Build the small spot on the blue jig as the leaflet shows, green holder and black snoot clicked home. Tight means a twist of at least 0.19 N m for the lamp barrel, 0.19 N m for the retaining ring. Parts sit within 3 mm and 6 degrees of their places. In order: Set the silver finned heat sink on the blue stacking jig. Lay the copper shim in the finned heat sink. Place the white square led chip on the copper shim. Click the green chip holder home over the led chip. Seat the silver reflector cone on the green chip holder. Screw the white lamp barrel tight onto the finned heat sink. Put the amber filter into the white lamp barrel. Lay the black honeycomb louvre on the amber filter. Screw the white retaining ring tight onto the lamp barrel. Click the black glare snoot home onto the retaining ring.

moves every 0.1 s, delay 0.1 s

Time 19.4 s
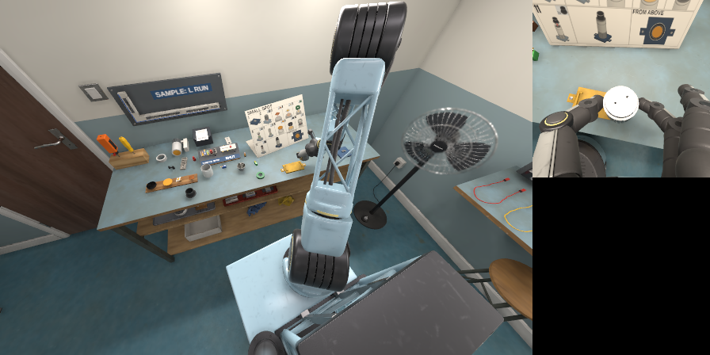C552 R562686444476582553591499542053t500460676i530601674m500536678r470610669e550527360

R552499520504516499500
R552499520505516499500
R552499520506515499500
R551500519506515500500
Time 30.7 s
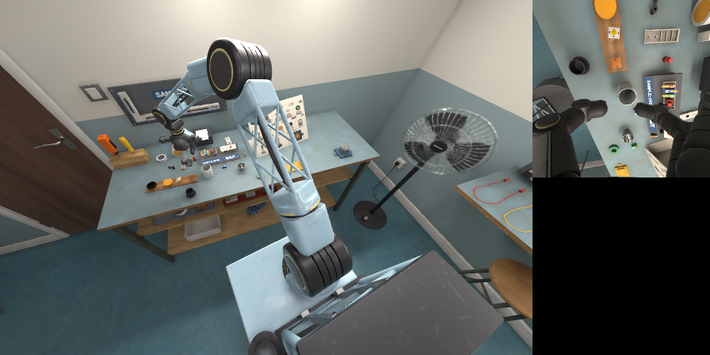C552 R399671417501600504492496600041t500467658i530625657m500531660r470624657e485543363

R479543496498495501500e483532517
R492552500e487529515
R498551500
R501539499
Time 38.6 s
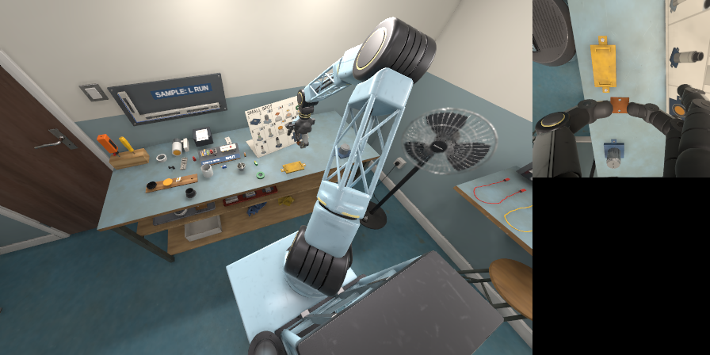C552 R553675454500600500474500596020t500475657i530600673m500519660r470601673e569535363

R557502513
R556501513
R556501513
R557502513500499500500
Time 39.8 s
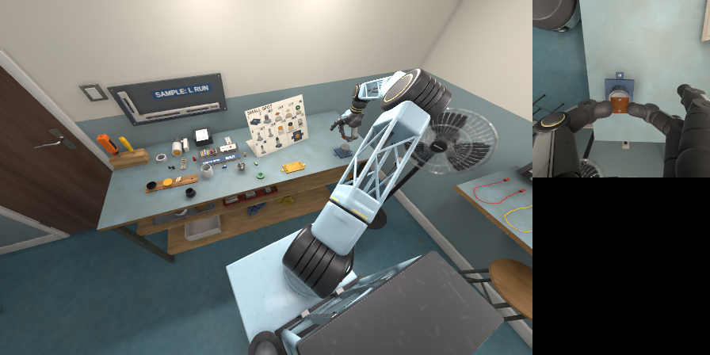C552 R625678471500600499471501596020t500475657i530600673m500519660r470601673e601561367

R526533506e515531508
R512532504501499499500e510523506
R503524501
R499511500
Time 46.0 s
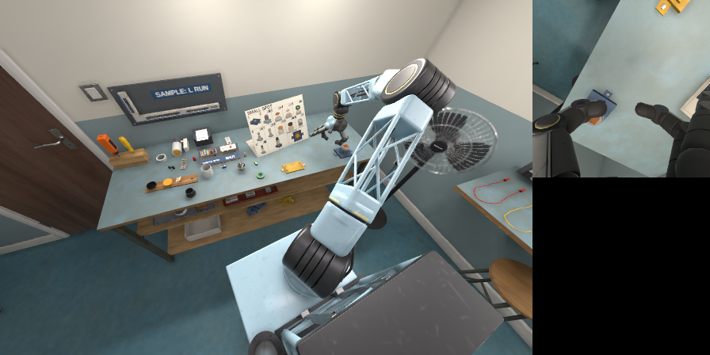C552 R599682465507600500420505559043t500466658i530625657m500532660r470625657e597555365

R444497487499485499500
R443497487499486499500
R443498487498486499500e482489502
R443499488498486499500
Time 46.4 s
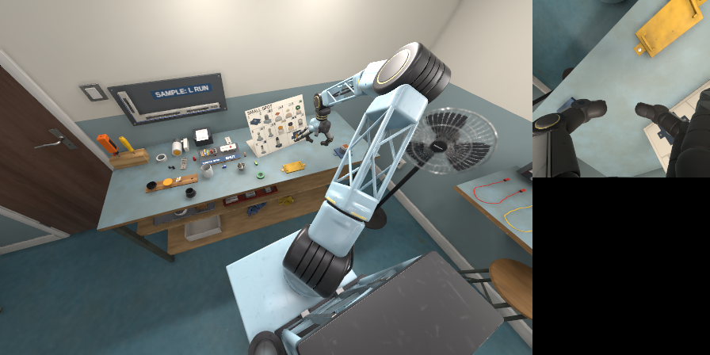C552 R575681459509600501408508539043t500466658i530625657m500532660r470625657e587547365

R444499487498487500500
R443498487499488500500
R442499487499488499500e477494505
R443500487498488499500e478496507
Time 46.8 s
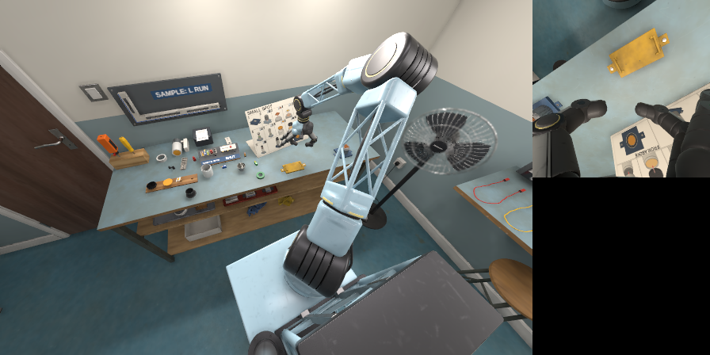C552 R551680454510600501403510521043t500466658i530625657m500532660r470625657e578543366

R443500487498488499500e477497508
R443500487499489499500e476497508
R443501487499489499500
R443500488498489500500
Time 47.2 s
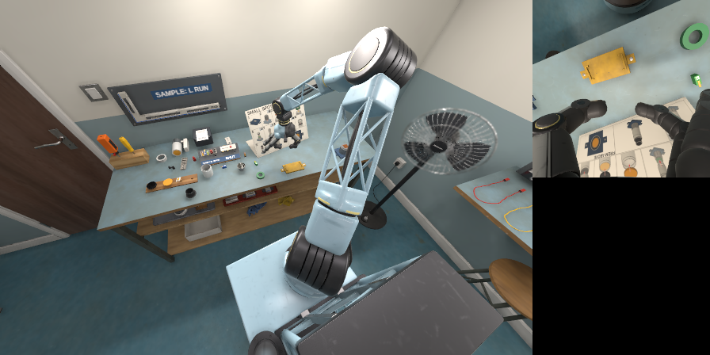C552 R527680448512599501401512504043t500466658i530625657m500532660r470625657e568541369

R443501487498488500500
R443502486498488499500
R443501486498489499500e474506511
R443501487499489499500e474508512
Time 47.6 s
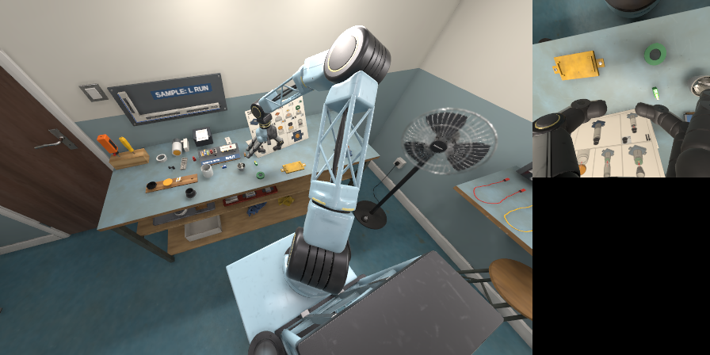C552 R503681442513599500402513486043t500466658i530625657m500532660r470625657e556541373

R457501491499492500500e479506509
R478501495499496500500e489503504
hold
hold
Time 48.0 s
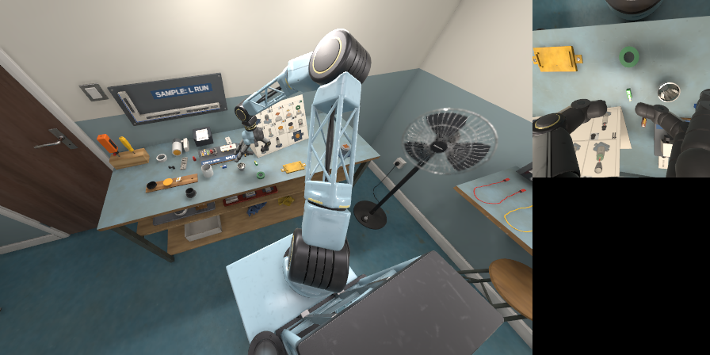C552 R488681439514599500404514477043t500466658i530625657m500532660r470625657e547543377

hold
R476501494499495500500
R454502489499491499500
R440502487499489499500e467510512
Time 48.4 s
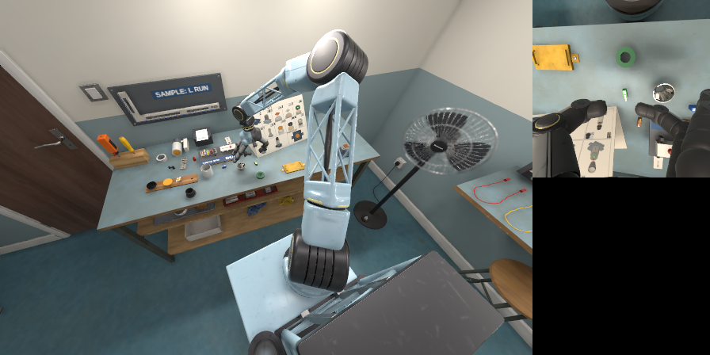C552 R481681437514599500405513472042t500466658i530625657m500532660r470624657e545544377

R442502487499488499500e468513512
R445503487498488499500e467514511
R444503487498488499500e465515510
R441503486498488499500e463516509
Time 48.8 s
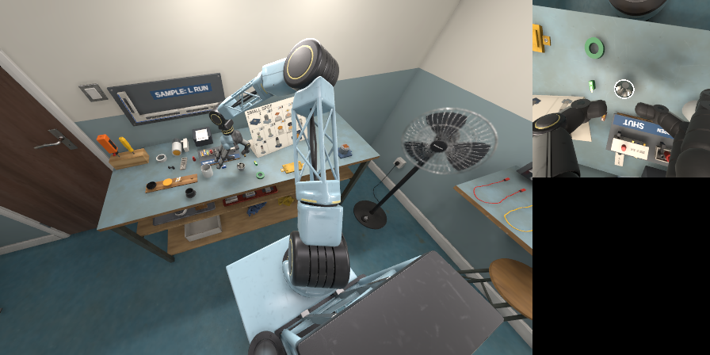C552 R458683432516599500411514456042t500466658i530625657m500532660r470624657e531549382

R443503487498488499500e462518508
R443504487498488499500e462519507
R443504487498487499500e461520506
R444505486498487499500e460522505
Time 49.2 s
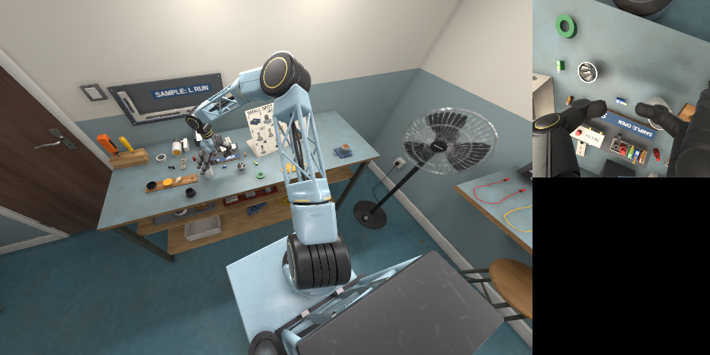C552 R434684426518598500421514441042t500466658i530625657m500532660r470624657e515557386

R444506487498486499500
R444506487498485499500
R443506487497485499500
R444507486497484499500e456530498
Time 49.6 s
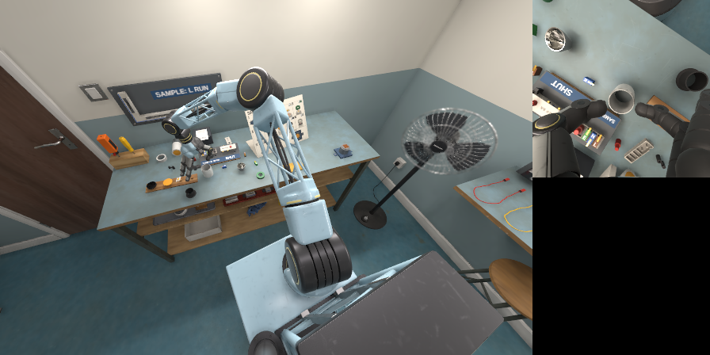C552 R410686421520598500436513425042t500466658i530625657m500532660r470624657e497567387

R444509487497482499500e456533496
R445511487496480499500
R445514487495477498500
R448519488494473498500
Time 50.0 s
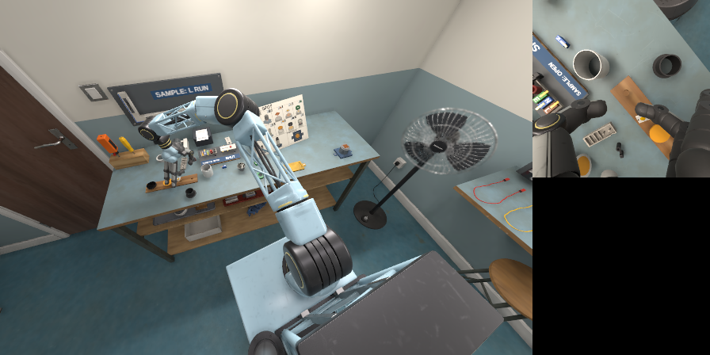C552 R386690415522598499459509409042t500466658i530625657m500532660r470624657e478581385

R453522489494470498500
R467520492495474498500
R481515495497482499500
R493508499499491500500
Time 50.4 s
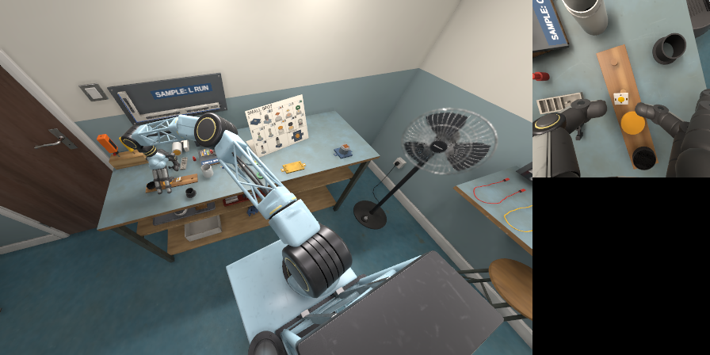C552 R370699411526597500497500400042t500466658i530625657m500532660r470624657e458598378

hold
hold
R500499500500500500500
hold
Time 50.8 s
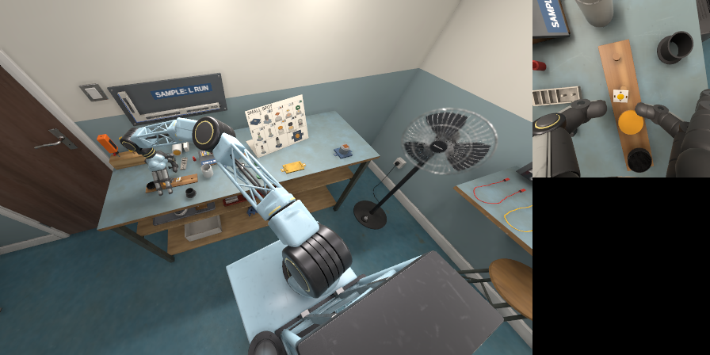C552 R368700411526597500502500400042t500466658i530625657m500532660r470624657e456600377

R500500500
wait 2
R501505500e503505503
R502511500
R505518500499500500500
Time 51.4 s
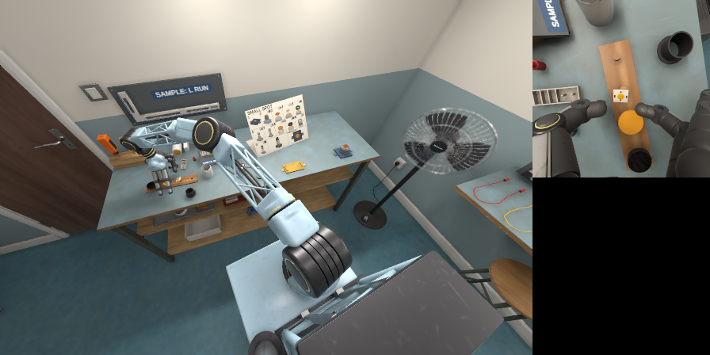C552 R368701411526597500502500400042t500466658i530625657m500532660r470624657e456601377

R505520500
R504516500
R503509500
hold
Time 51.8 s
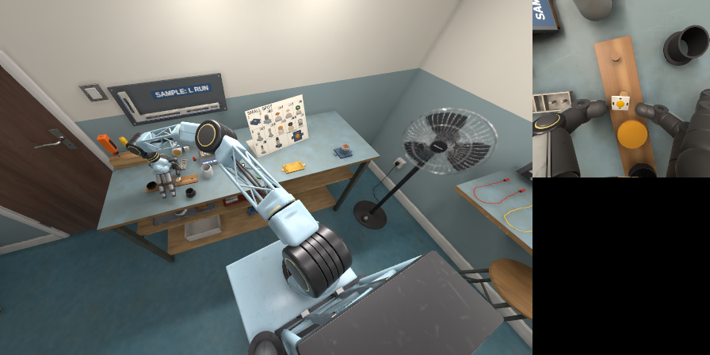C552 R370708411526597499502499400042t500466658i530625657m500532660r470624657e457605378

hold
hold
Rt500505500m500496500
R500500500t500508500m500493500
Rt500511500m500490500
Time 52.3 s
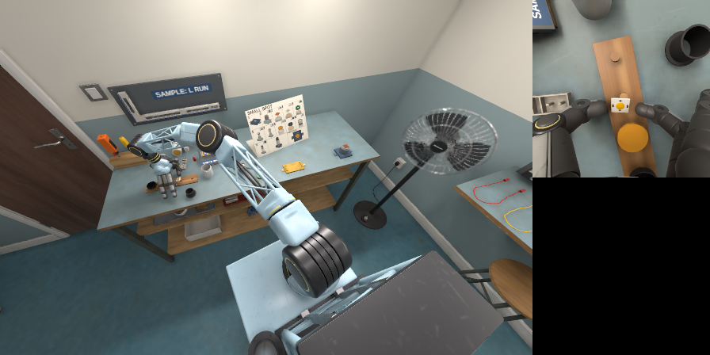C552 R370709411526597500502499400041t500467658i530625657m500531660r470624657e457605378

Rt500511500m500489500
Rt500509500m500495500
Rt500502500
Rt500496498i500499501m500496497r500499501
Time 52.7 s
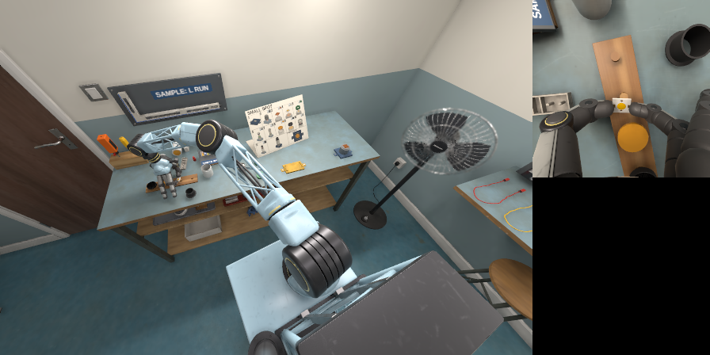C552 R370709411526597500502499400022t500477659i530625657m500522661r470624657e457605378

Rt500497497i500495504m500493496r500493506
Ri500492507m500494497
Rt500503498i500493506m500495499r500492506
Rt500504499i500492506r500492506
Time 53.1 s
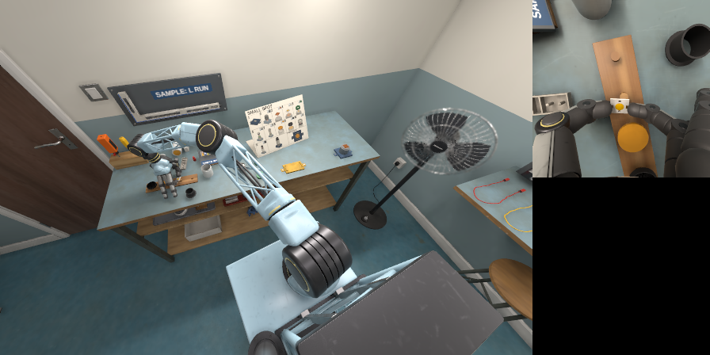C552 R370709411526597500502499400022t500473658i530620661m500519659r470620661e457605378

Rr500492506
Ri500495503r500492505
R500498500i500494504r500493505
R500496500i500493505m500495498r500494504
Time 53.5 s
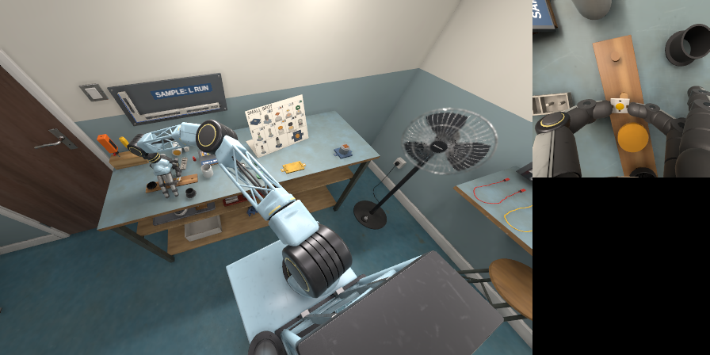C552 R370709411526597500502499400022t500474658i530612667m500520660r470611668e457605378

R500493500i500493504r500494503
R500490500i500497502r500498501
R500488500i500499500r500498501
R500488500i500498501r500496502
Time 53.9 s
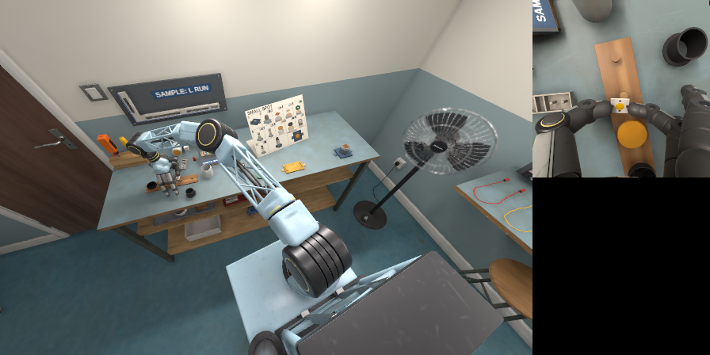C552 R370706411526597500502499400022t500474658i530604672m500520660r470604672e457603378

R501490500r500497502
R501492500i500497501r500497501
R500495500
hold
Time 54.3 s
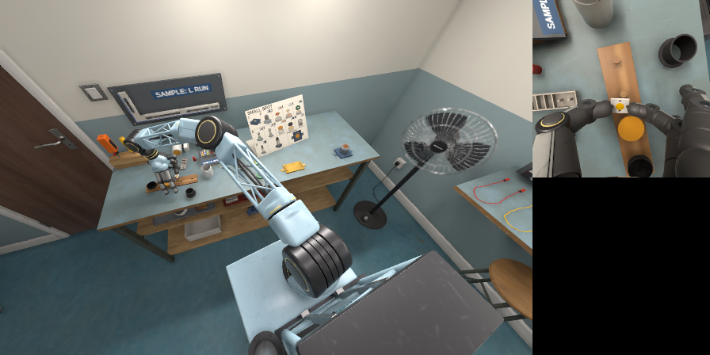C552 R370702411526597500502499400022t500474658i530602673m500520660r470601674e458601378

R500499499i500499501
hold
hold
hold
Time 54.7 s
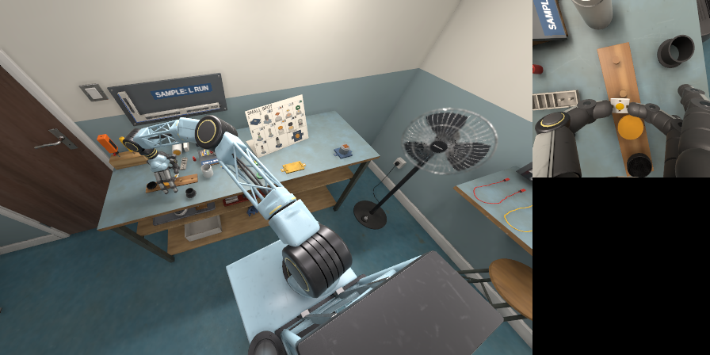C552 R370701411526597500502499400022t500474658i530601674m500520660r470600674e458600378

R500492500
R502482500
R509470502501502500500e513481504
R518466505502505500500
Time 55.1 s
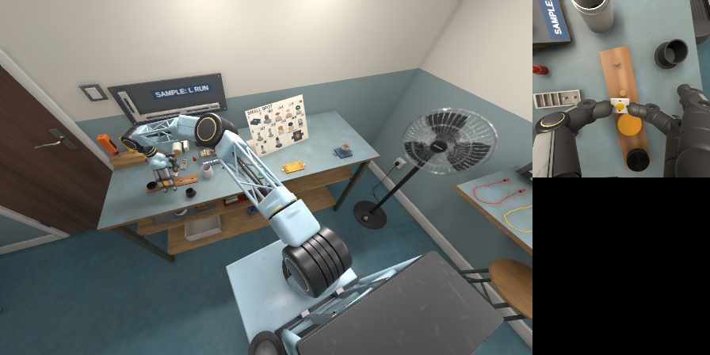C552 R371697411526597500502499400022t500474658i530600674m500520660r470600674e458598378

R534471509502510501500
R546481510503514501500
R554491513504516501500e548468517
R555496513504516501500
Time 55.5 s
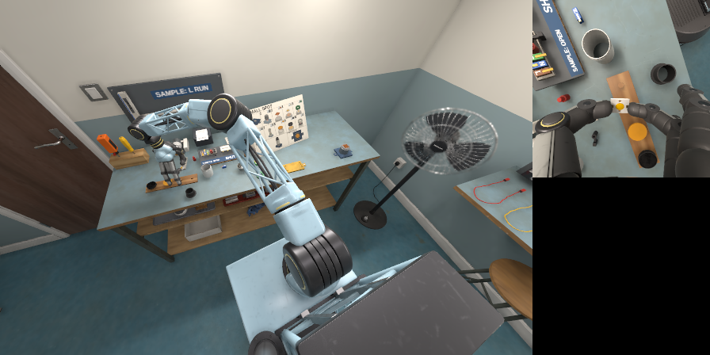C552 R386686414525597501486504401022t500474658i530600674m500520660r470600674e471584382

R555498513504517500500
R556498513503517500500
R556498513503517501500e545476506
R557498514504517501500e545477504
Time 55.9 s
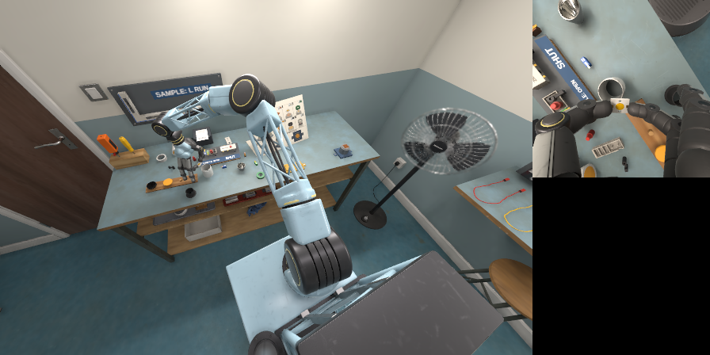C552 R409685420524597501462510408022t500474658i530600674m500520660r470600674e491572387

R556497514504516501500e542478501
R555498513503516500500e539479498
R555498513503517500500e537479496
R556498513504517501500e537480495
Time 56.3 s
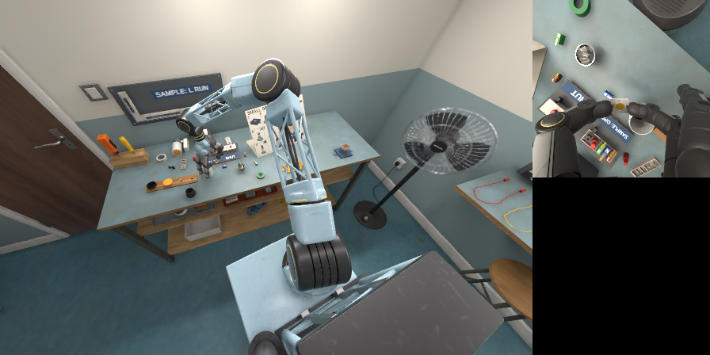C552 R433684426523597501441515421022t500474658i530600674m500520660r470600674e509562387

R556497513504516501500e537480493
R556498513504516500500e534482492
R555498513503517500500e532483491
R555498513503517501500e532484490
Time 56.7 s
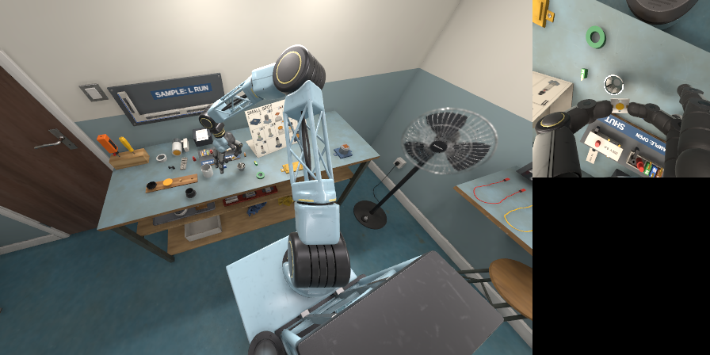C552 R456684431522598502423518439022t500474658i530600674m500520660r470600674e524553385

R555497513504516501500e532485489
R556498513504516501500
R555498512503517501500
R555498513503517501500
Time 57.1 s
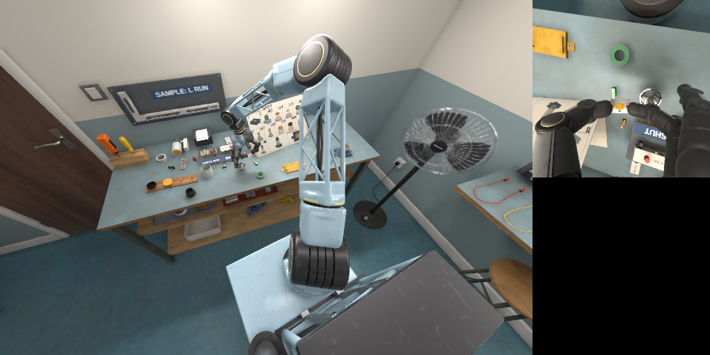C552 R480683437520598502410519460022t500474658i530600674m500520660r470600674e538547380

R556498513504516500500e527490489
R555498513504516500500
R556498512504517501500
R555498513503517501500
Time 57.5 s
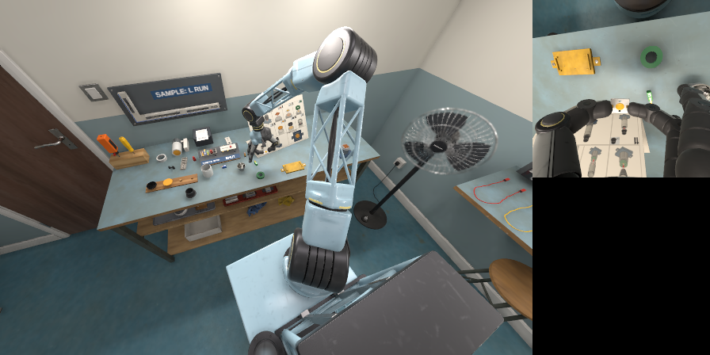C552 R503682442520598502403520484022t500474658i530600674m500520660r470600674e549542375

R555497513503516501500e525495490
R552498512503515501500e523497491
R533499507502510500500e514498494
R511499502
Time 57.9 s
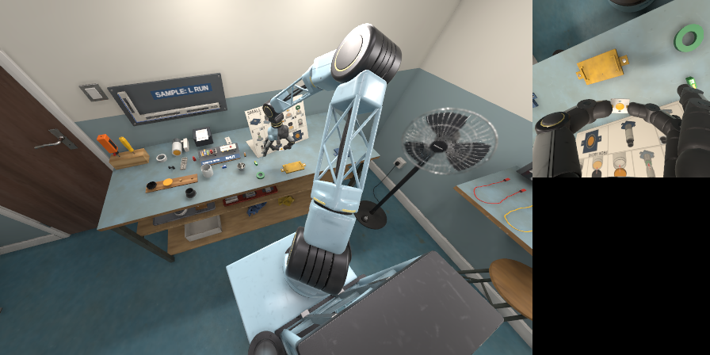C552 R525681447518598502402518508022t500474658i530600674m500520660r470600674e559540371

R499500500
R499500500
R504500501501501500500
R522499505502507500500
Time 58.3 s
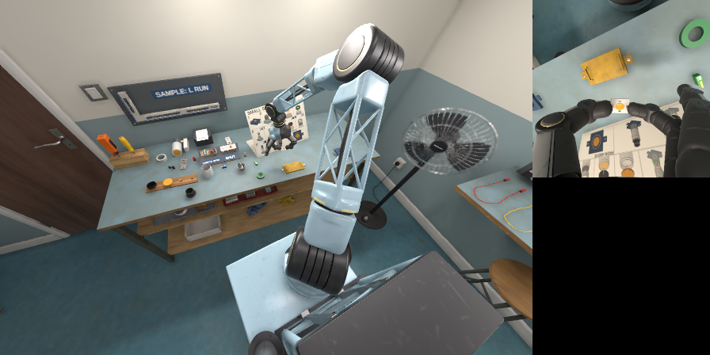C552 R526681448519598502402518509022t500474658i530600674m500520660r470600674e561540370

R543498510503513501500
R555498513503516502500
R557498513503517502500e525502493
R554498513504517501500e524503494
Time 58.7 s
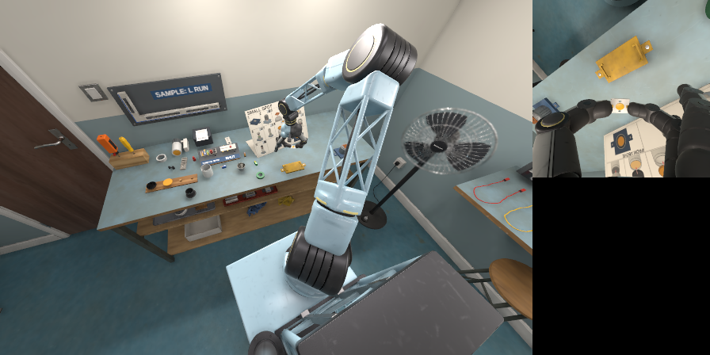C552 R544681452517598502405516528022t500474658i530600674m500520660r470600674e566539368

R555498512504516501500
R555498512503516501500
R556498512503517501500
R556498513503517501500
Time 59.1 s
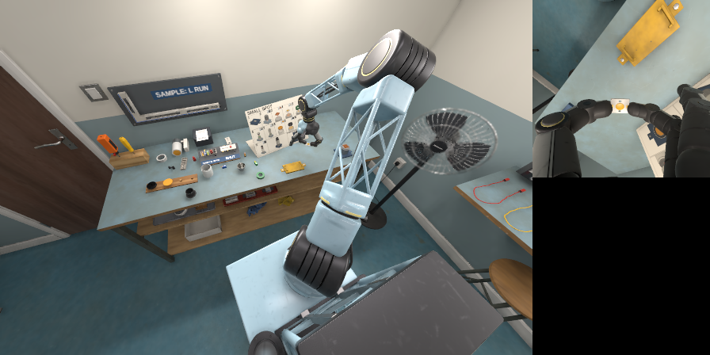C552 R567680457516599503415512551022t500474658i530600674m500520660r470600674e575541366

R556498513503517501500e521510498
R556498513503517501500e522511498
R555498512504517501500e520512499
R555498513504516501500e518513500
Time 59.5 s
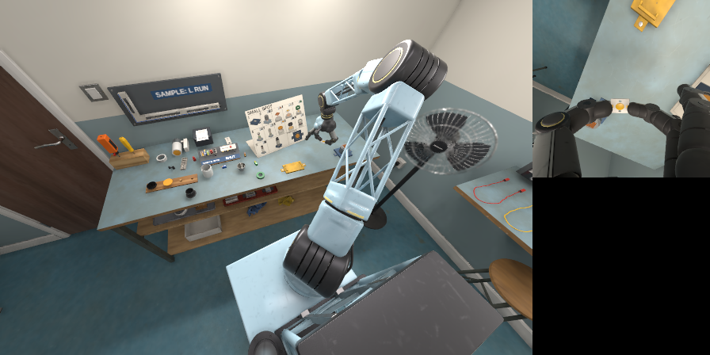C552 R591680463515599503431508571022t500474658i530600674m500520660r470600674e584546365

R555498512503516501500e518515501
R555498512503517501500e518517503
R555499513503517501500e518519504
R554503513503516500500e518522506
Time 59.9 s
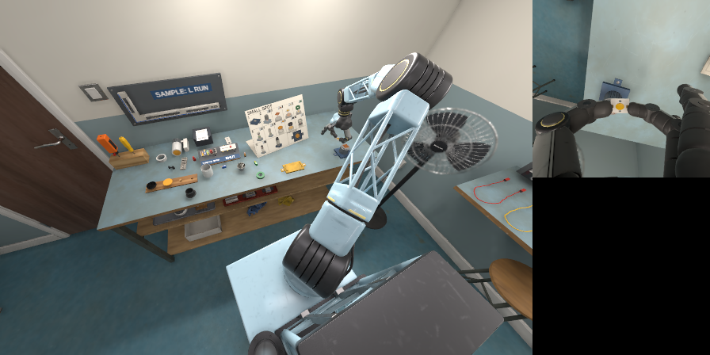C552 R614679468513599503450504587022t500474658i530600674m500520660r470600674e592552366

R550510511503515500500
R537523508503511500500
R523532506502507500500
R510530503
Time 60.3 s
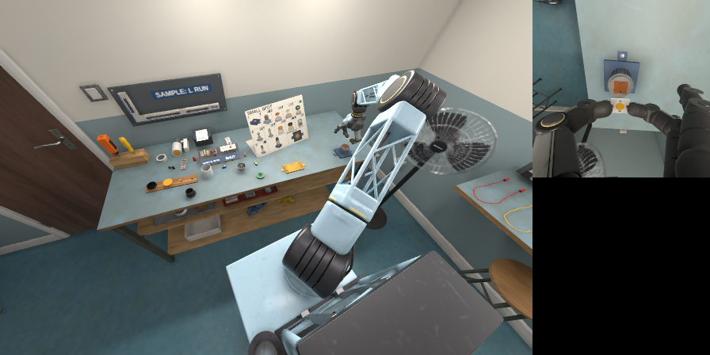C552 R633685473513599504468500595022t500474658i530600674m500520660r470600674e599563369

R502521501
R499510499
hold
R500500501500500500500
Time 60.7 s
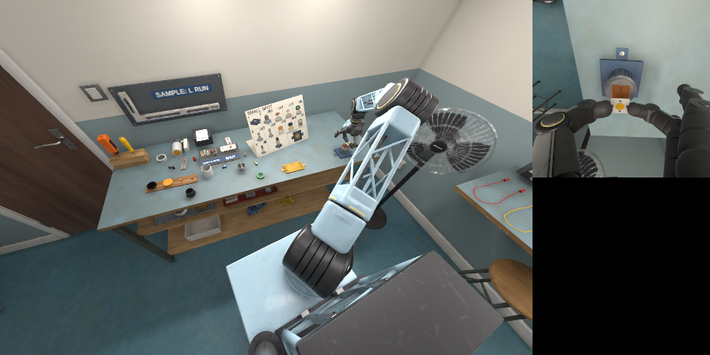C552 R635693473513599504469500595022t500474658i530600674m500520660r470600674e601568372

hold
hold
hold
hold
R493501497500501500500
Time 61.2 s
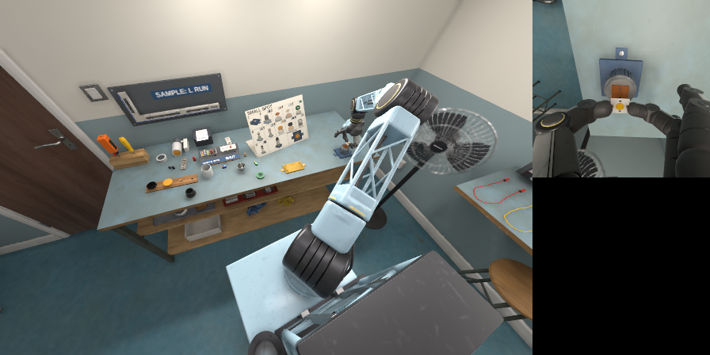C552 R634693473513599504469500595022t500474658i530600674m500520660r470600674e601569372

R487503496
R488503497
R494504498
R500503499
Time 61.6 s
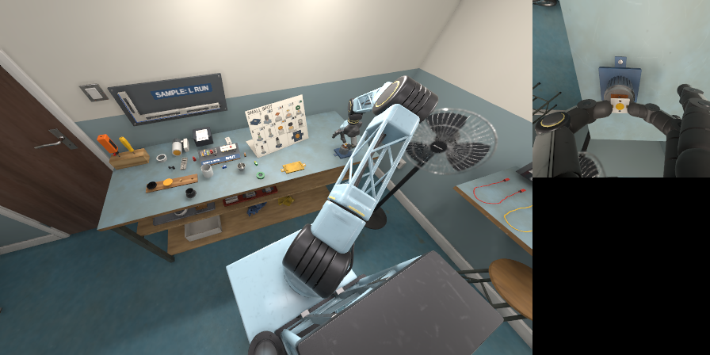C552 R631694472513599504470500595022t500474658i530600674m500520660r470600674e600567372

R501503500
R501502500
R501502500
R501502500
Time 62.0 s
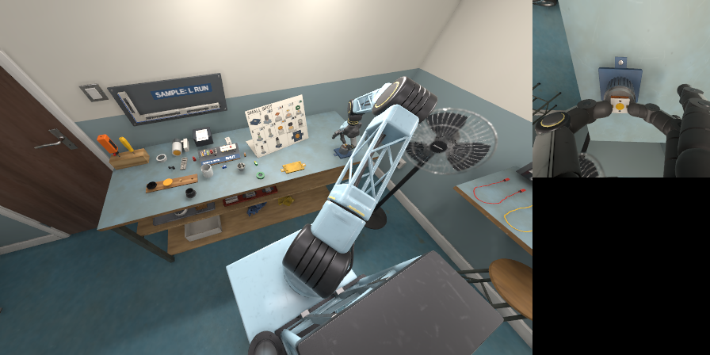C552 R631696472513599504470500595022t500474658i530600674m500520660r470600674e600568372

R501502500
R501502500
R501501500
R500501500
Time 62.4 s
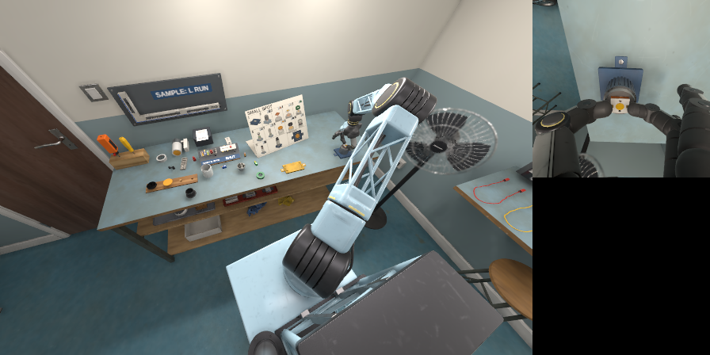C552 R631697472513599504470500595022t500474658i530600674m500520660r470600674e600568373

R500502500
hold
hold
hold
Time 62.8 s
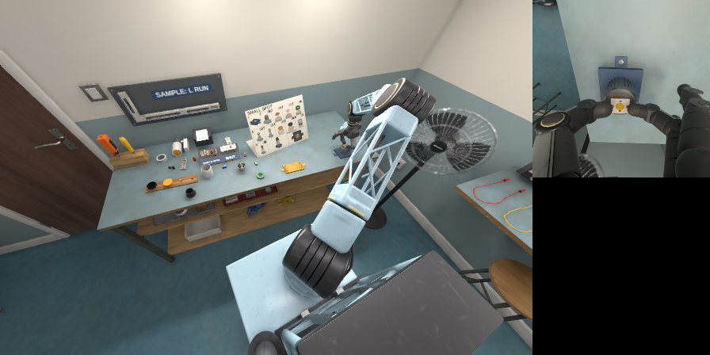C552 R631697472513599504470500595022t500474657i530600674m500520660r470600674e600569373

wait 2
Rt500501500m500497499
R499501500t500500501m500499500
Rt500499500m500501500
hold
Rt500498500m500502500
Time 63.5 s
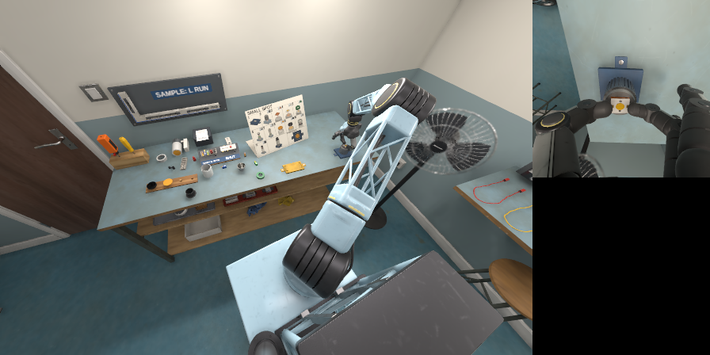C552 R631697472513599504470500595022t500474657i530600674m500520661r470600674e600569373

R500501500t500497500m500502500
Rt500493501i500502499m500506500r500502499
Rt500491502i500513492m500507500r500513493
Rt500495501i500516490m500508500r500518489
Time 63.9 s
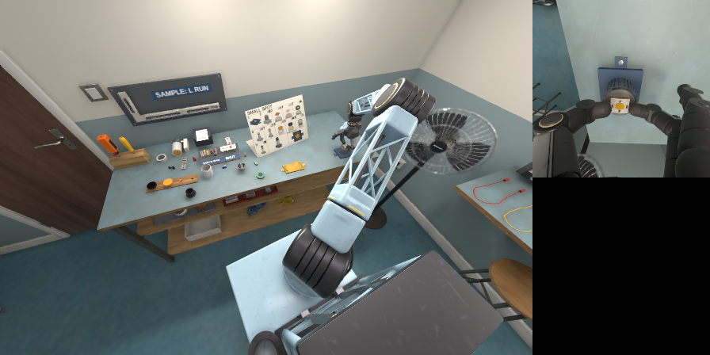C552 R631697472513599504470500595027t500472657i530600674m500522660r470600673e600569373

Rt500499500i500516489m500507500r500516489
Rt500495500i500514489m500503500r500513489
Rt500499500m500499500
Rt500500501m500501500
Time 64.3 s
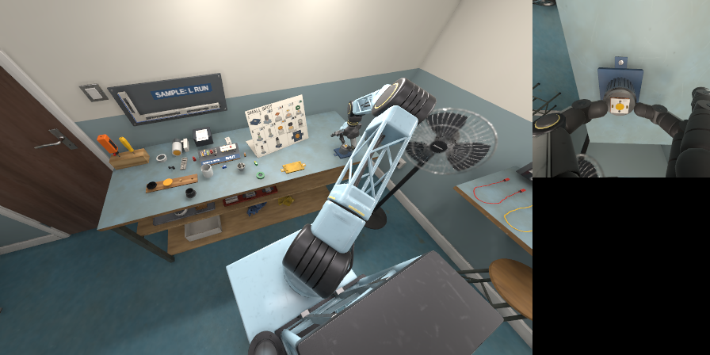C552 R631697472513599504470500595040t500467657i530619662m500530660r470620661e600569373

Rt500502501m500501500
Rm500501500
hold
R500498500t500499500m500501500
R500494500t500499500
